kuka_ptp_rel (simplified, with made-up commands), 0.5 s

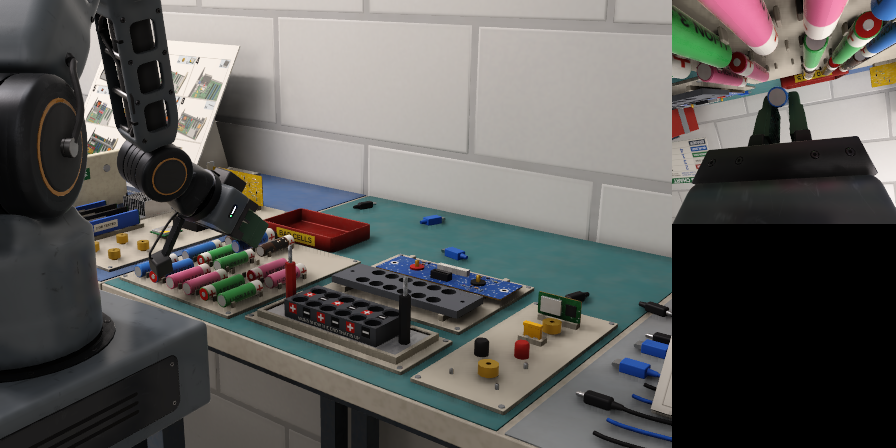R joints -27 39 126 -137 40 -10, 517 145 868, 79 -8 -61, 14 99 5, 15. Torso joints 515. Base. Camera -319 -603 1213, 78 56 -29, 58 -81 -1

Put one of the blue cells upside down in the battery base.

PTP_REL {A1 4.80, A2 -2.13, A3 -3.22, A4 17.79, A5 3.24, A6 24.47}
GRIP(0.0)
